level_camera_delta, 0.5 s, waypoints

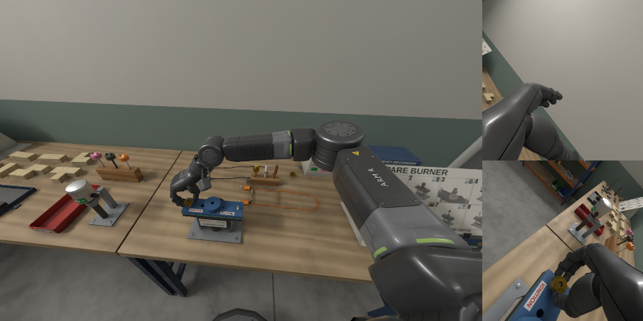R -177 452 336, 0 100 0, -100 0 -9, 21, tips 14 28 124, 24 64 125, 6 64 125, -10 41 57, -21 40 52. L -264 -19 187, 50 8 86, 84 19 -50, 96, tips 15 12 123, 21 -106 124, 4 -106 125, -13 -107 122, -28 -104 102. Base. Head -15 38. Camera 1428, 0 63 78, 100 -1 0

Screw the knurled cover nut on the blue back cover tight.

R499500499500579500485t504517495i499492498m500494497r500502499l500501499 L500500500 B500500500
